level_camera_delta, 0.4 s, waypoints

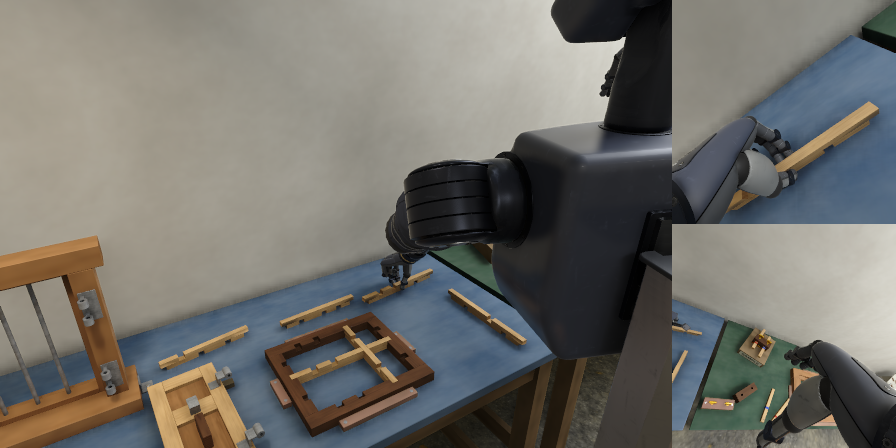R 619 167 995, 0 100 0, -13 0 99, 96, tips 15 -12 123, 21 106 124, 4 106 125, -13 107 122, -28 104 102. L 168 743 1175, 0 100 0, 54 0 -84, 11, tips 15 -33 125, 24 -59 126, 6 -59 125, -10 -40 63, -22 -39 57. Base. Camera 1653, -1 41 91, 100 4 0

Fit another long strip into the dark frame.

R500500500t500500500 L500490500500500500489t500494498i500502499m500503499r500499499l501499498 B500500500
